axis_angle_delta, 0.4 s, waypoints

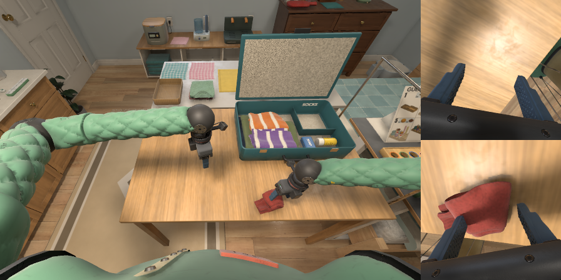R 416 -313 846, -5 20 -98, 21 -96 -21, 72. L 507 15 1022, 0 0 -100, -96 -27 0, 71. Base. Head 0 52. Camera 121 -21 1621, 62 1 -79, 0 -100 -1

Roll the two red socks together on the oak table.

right position: 0.1 0.0 -2.0; rotation: 0.93 0.16 -0.33 3.9
left position: 0.0 0.0 0.0
base: 0.0 0.0 0.0
